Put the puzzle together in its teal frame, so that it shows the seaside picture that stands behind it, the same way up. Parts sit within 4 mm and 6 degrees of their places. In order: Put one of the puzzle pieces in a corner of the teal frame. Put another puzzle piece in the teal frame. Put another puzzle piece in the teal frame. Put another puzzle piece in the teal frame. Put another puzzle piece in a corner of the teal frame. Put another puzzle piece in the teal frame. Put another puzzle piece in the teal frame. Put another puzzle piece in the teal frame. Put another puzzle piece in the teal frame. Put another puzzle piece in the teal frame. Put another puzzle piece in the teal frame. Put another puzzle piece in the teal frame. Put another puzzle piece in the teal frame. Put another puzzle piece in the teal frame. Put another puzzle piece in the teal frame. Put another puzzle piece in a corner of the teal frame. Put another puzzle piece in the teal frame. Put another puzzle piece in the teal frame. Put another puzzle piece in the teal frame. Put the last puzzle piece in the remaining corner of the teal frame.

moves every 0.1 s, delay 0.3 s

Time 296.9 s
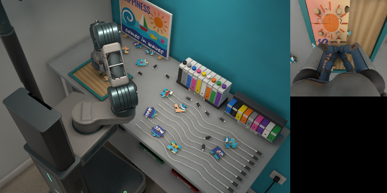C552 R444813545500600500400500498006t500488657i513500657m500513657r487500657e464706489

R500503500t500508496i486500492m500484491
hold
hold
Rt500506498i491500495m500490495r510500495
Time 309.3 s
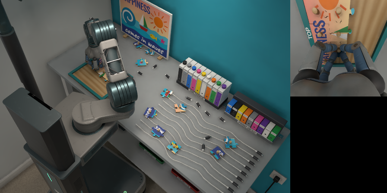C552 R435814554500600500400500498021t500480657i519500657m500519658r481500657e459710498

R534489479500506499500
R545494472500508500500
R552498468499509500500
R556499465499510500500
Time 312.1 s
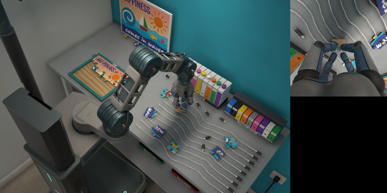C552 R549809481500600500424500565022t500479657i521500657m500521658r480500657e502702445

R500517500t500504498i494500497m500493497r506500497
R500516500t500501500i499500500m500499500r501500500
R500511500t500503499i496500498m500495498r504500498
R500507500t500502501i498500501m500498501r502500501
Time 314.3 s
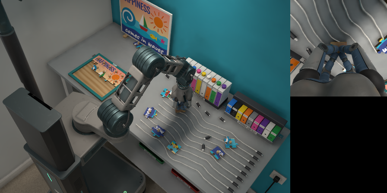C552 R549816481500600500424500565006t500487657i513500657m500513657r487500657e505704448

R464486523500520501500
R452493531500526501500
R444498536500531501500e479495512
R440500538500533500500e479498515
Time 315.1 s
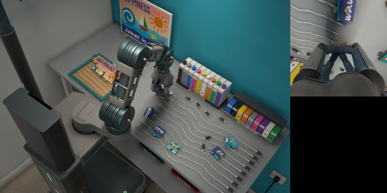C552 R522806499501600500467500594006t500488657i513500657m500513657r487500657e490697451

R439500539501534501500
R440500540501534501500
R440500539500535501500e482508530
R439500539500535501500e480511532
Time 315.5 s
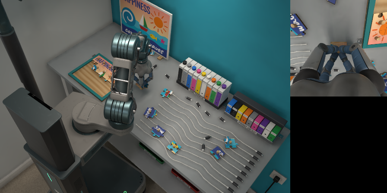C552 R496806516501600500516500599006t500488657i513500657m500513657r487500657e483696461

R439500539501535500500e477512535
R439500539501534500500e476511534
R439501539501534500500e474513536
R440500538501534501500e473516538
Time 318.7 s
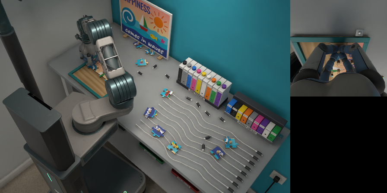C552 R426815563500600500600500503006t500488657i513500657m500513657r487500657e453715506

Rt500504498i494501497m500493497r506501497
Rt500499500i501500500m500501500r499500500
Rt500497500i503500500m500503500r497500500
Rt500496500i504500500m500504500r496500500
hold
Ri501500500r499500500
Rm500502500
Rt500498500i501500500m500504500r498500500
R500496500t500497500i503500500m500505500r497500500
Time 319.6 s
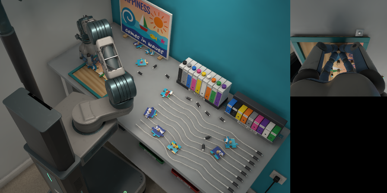C552 R426815563500600500600500503014t500483657i517500657m500516657r483500657e453715506

R500491500m500503500
R505487500500502500500
R512485501500504500500r499500500
R526485502500508500500i501500500
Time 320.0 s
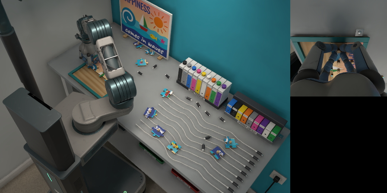C552 R426814563500600500600500503020t500481657i518500657m500520657r481500657e453715506

R540487503500511500500
R555492504500516500500
R565496505499519500500
R572499505500521500500
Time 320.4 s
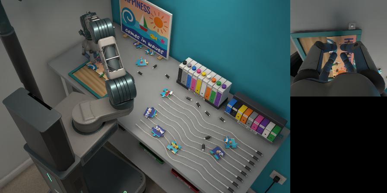C552 R433808564500600500600500494022t500480657i520500657m500521657r480500657e456712504

R574500506500522499500e532505495
R573500505500521499500
R572500505500521500500
R566500505500519500500
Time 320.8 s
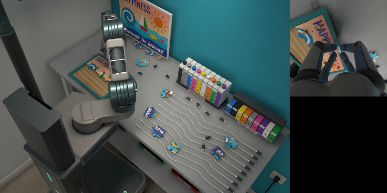C552 R461807565500600500594500467022t500480657i520500657m500521657r480500657e469710501

R557500504500517500500
R540503503500512499500
R526506502500508499500
R513506501
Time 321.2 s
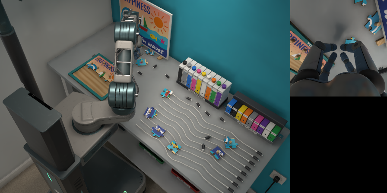C552 R490807567500600500581500441022t500480657i520500657m500521657r480500657e482713501

hold
hold
hold
hold
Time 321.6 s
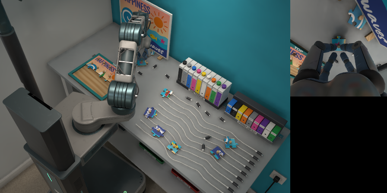C552 R500809567500600500575500433022t500480657i520500657m500521657r480500657e487715502

R500507500
R500515500t500501500m500499500r501500500
R500518500i499500500
R500516500
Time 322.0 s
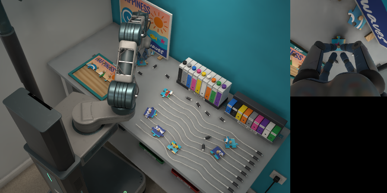C552 R500809567500600500575500434022t500480657i520500657m500521657r480500657e487715502

R500510500t500504499i495500498m500495498r505500498
R500506500t500505500i496500500m500495500r504500500
R500503500r504500500
Rt500504500i498500501m500497501r503500501
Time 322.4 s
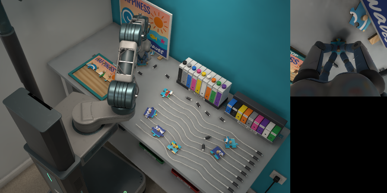C552 R500816567500600500575499434020t500481657i520500657m500520657r481500657e488718504

Rt500505500i496500500m500496500r504500500
Rt500505500i496500500m500495500r504500500
Rt500499500i496500500m500500499r499500500
Rt500503498i497500498m500496497r504500498
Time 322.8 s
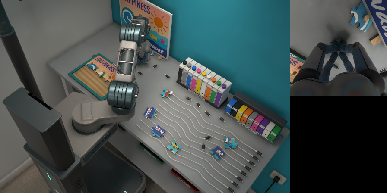C552 R500817567500600500575500434010t500486657i516500657m500515658r485500657e488718505

Rt500507496i492500495m500490494r510500495
Rt500510495i489500493m500485493r514500493
hold
Ri489500494r513500493
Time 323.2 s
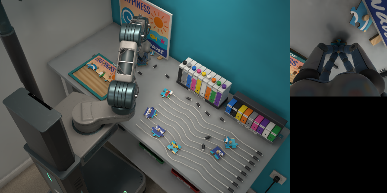C552 R500817567500600500575500434009t500487658i514500657m500515657r486500658e488718505

hold
Ri488500494m500486493
Rt500510495m500486492r514500492
hold
Ri487500493m500485492
R500496500
R500490500
R498484497
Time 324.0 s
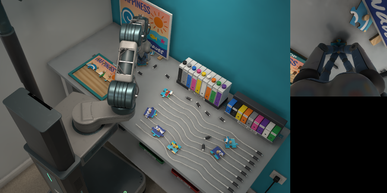C552 R500817567500600500575500434006t500488657i513500657m500513657r487500657e488718505

R494480493500498500500
R487479486500494500500e494488481
R478483476500489500500
R469489465500485500500
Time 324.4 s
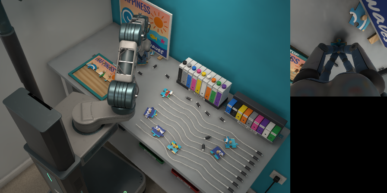C552 R499813567500600500575500434006t500488657i513500657m500513657r487500657e487716503

R461495457500481500500
R456499451499479500500
R454500449499478501500
R454500449499478501500
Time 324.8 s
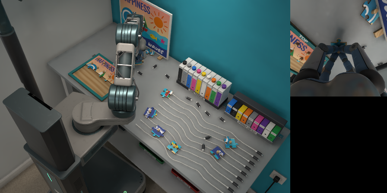C552 R491806558501600500583500445006t500488657i513500657m500513657r487500657e483709493

R455500449499478501500
R459500454499480500500
R465500461499483500500e488492473
R474502471499488501500
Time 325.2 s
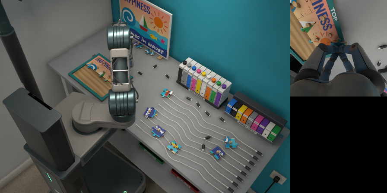C552 R472806537501600501596500474006t500488657i513500657m500513657r487500657e475700477

R483505480499492501500
R491508490
R496510497500498500500
R499509499
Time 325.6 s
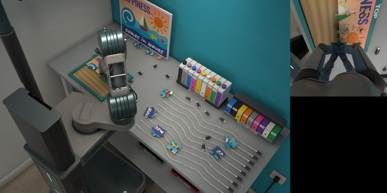C552 R457806520501600500600499498006t500488657i513500657m500513657r487500657e470696466

R500507500
R500505501
R500503501
hold
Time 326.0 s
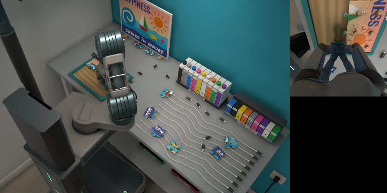C552 R454810518501600500600499502006t500488657i513500657m500513657r487500657e469697466

hold
R500501500
R500503500
R500504499
R500505499
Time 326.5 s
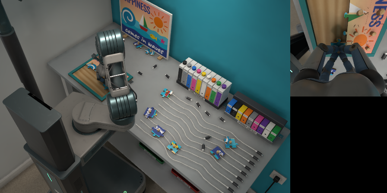C552 R454811518500600500600500502006t500488657i513500657m500513657r487500657e469697467

R500506500
R500506501
R500506500
hold
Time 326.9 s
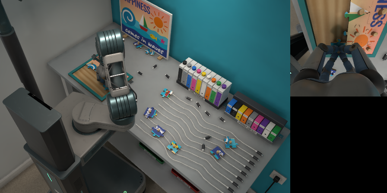C552 R454813518500600500600500502006t500488657i513500657m500513657r487500657e468698468

R500501500
hold
hold
Rt500509496i488499494m499486493r513499493
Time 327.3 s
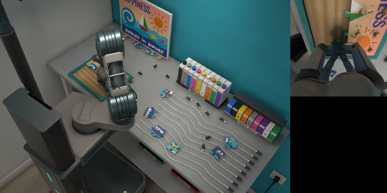C552 R454815518500600500600500502006t500488657i513500657m500513657r487500657e468698469

Rt500504498i495500497m500494497r506500497
Rt500499500i501500500m500501500r499500500
Rt500497500i503500500m500503500r497500500
Rt500496500i504500500m500504500r496500500
hold
Rt500497500i501500500m500501500r499500500
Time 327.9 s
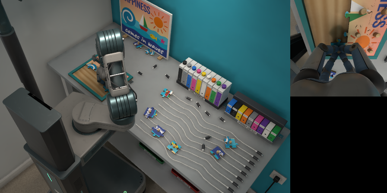C552 R454815518500600500600500502009t500487658i514500657m500515658r486500657e468698469

Rr499500500
Rt500497500i502500500m500502500r498500500
R500496500t500497500i503500501m500503500r497500500
R500491500
R503487497
R507486492
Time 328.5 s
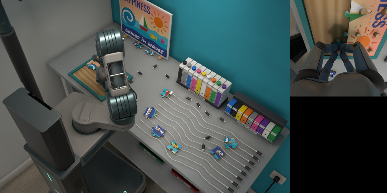C552 R454815518500600500600500502018t500481657i518500657m500518658r482500657e468698469

R515486483i501500500
R523487473
R533491463
R540496455
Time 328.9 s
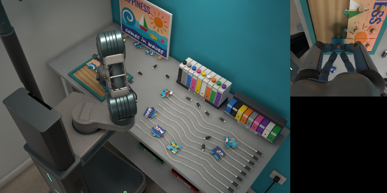C552 R456810516500600501600500502022t500480657i520500658m500520658r480500657e469696465

R546499452
R549500452
R548500450e497498458
R545500447e490500459
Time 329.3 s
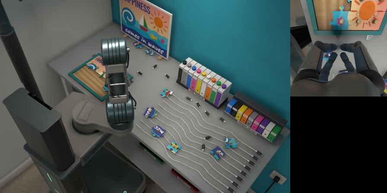C552 R470807499500600501600500502022t500480657i520500658m500520658r480500657e474692449

R543500445e488501465
R545500447e491502472
R546500449499501500500e494503478
R546500448e499503483
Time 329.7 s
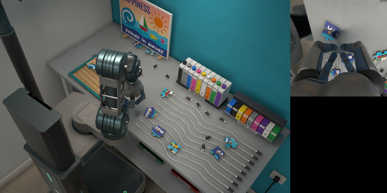C552 R489807477500600501600500502022t500480657i520500658m500520658r480500657e473690431

R546500448e505503486
R547500449
R547500450
R545500450
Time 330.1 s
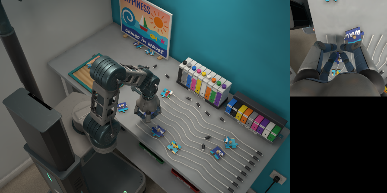C552 R508807455499600501600501501022t500480657i520500658m500520658r480500657e470691421

R540500455
R534500463
R525503474
R516507484
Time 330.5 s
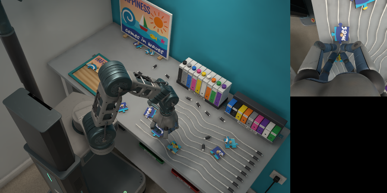C552 R527807434499600501600501501022t500480657i520500658m500520658r480500657e476693416

R508506492
hold
R501500500
hold
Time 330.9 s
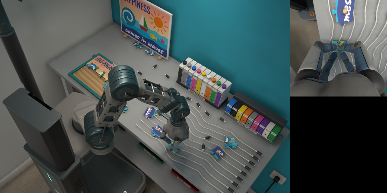C552 R536809423499600501600501502022t500480657i520500658m500520658r480500657e483695413

hold
R499507500
R499515500t500501499i498500499m500498499r501500499e507507500
R500517500t500501500i499500500m500499500r501500500
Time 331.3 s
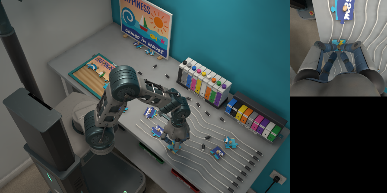C552 R537809423500600500600500501022t500480657i520500658m500520658r480500657e484696413

R500515500
R500511501t500503499i495500498m500495498r505500498
R500507500t500504500i495500500m500496500r504500500
Rt500504500m500496500
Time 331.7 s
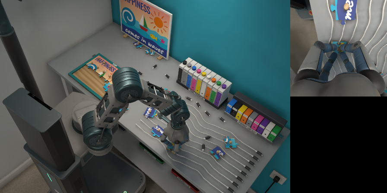C552 R536814423500600500600500501020t500480657i519500657m500520657r481500657e486698413

Rt500503501i497500501m500497501r502500501
Rt500504501i496500501m500496501r503500501
Rt500505500i495500500m500496500r504500500
Rt500502500i499500500m500499500r501500500
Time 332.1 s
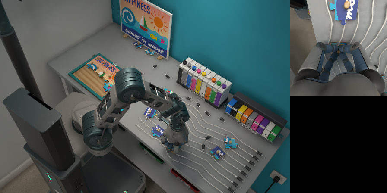C552 R536817423500600500600500501012t500484657i515500657m500516657r484500657e488699413

Rt500504497i493500496m500493496r506500496
Rt500507495i488500493m500487493r512500493
Rt500510494i484500490m500484490r515500491
Ri485500491m500485491r514500492
hold
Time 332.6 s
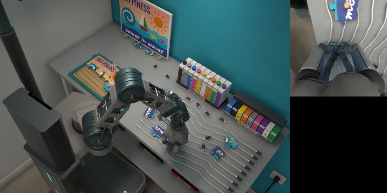C552 R536817423500600500600500501008t500487658i513500658m500514658r486500657e488699413

Ri486500492m500486492
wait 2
R500494501
R499487501
R496481504500497500500
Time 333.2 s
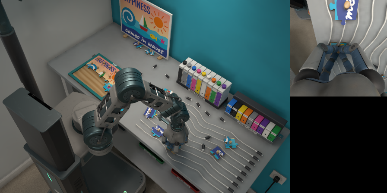C552 R536817423500600500600500501007t500487657i512500657m500513657r487500657e488699413

R492479509500492500500
R485481518500484500500
R476486526500477500500
R468493535500469500500
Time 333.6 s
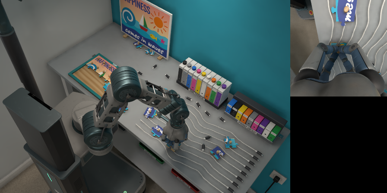C552 R535811424500600500600500504007t500487657i512500657m500513657r487500657e485697413

R462498542500464500500
R459500545500461501500
R459500546500460501500
R459500546500459501500
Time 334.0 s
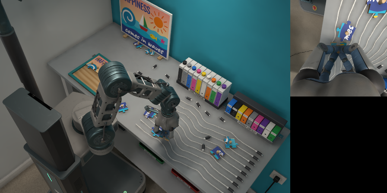C552 R525806436501600500591499541007t500487657i512500657m500513657r487500657e476693415

R459500546500459500500
R458500546500460500500e495500513
R459500546500460501500e498502517
R460500547500460501500
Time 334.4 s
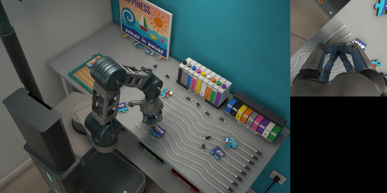C552 R508806456500600500553500585007t500487657i512500657m500513657r487500657e471691420

R463500550501460501500
R462500550501460501500
R458500547500460501500
R456500544500460500500
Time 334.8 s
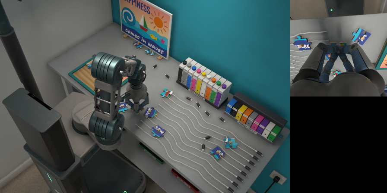C552 R491806476501600499497501600007t500487657i512500657m500513657r487500657e470691427

R455500542500460500500
R456500542501460501500
R457500544501460501500
R459500545500460500500
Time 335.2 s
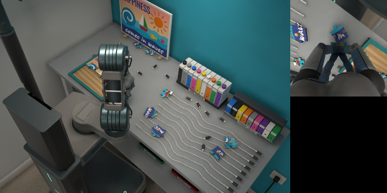C552 R474806495501600499442501581007t500487657i512500657m500513657r487500657e473692441

R460500544500462500500
R465500538501467501500
R472500531501473501500
R481503521501481500500
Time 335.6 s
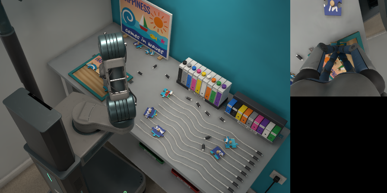C552 R456806514501600499407501535007t500487657i512500657m500513657r487500657e471694459

R488507513501488500500
R495509506
R499509502500499500500
R500508500500500500500
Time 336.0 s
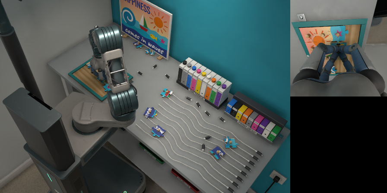C552 R445807526500600500400500501007t500487657i512500657m500513657r487500657e467698472

R500506500
R501504499
R501502500
R500501500
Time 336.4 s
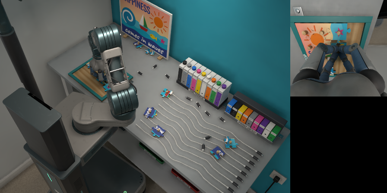C552 R445811527500600500400500498007t500487657i512500657m500513657r487500657e465699476

hold
hold
hold
R500501500
R500503499
